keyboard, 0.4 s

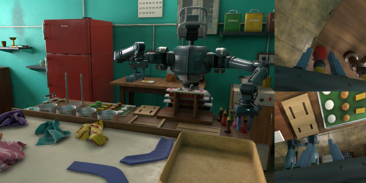R 15 264 1567, 0 100 0, -94 0 35, 42. L 555 452 1149, 1 100 0, -100 1 1, 45. Base. Camera 475, 0 22 98, 100 -1 0

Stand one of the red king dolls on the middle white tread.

L> x44
